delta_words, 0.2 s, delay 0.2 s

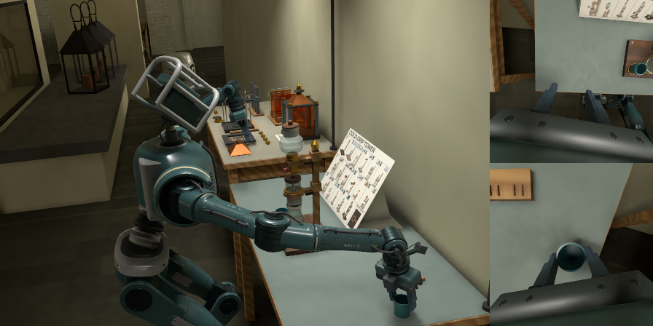R 369 854 1159, 21 96 16, 64 -1 -77, 50. L -30 628 1997, 25 97 1, 0 1 -100, 52. Base. Camera 897, -2 35 94, 100 7 0

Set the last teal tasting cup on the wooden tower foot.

R left 8 up 24 away 10 tipaway 0 close 10
